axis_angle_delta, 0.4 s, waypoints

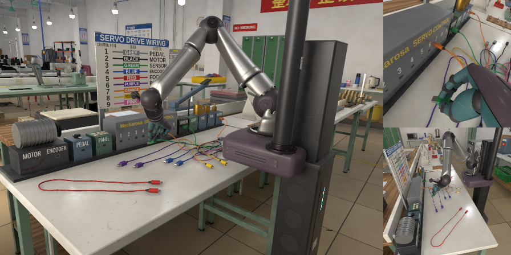R 479 184 76, 38 5 -92, 14 -99 0, 6, tips 14 35 124, 22 52 123, 7 61 126, -11 43 56, -22 41 51. Base. Camera -344 893 403, 63 -74 -25, -75 -66 4

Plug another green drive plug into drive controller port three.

position: -1.2 0.7 0.7; rotation: 0.05 -0.10 0.99 34.3; gripper: 0.0; thumb: 0.2 1.3 -0.4; index: 0.0 -0.2 -0.1; middle: -0.2 -1.2 -0.5; ring: 0.0 0.0 0.0; little: 0.1 -0.1 0.0
base: 0.0 0.0 0.0
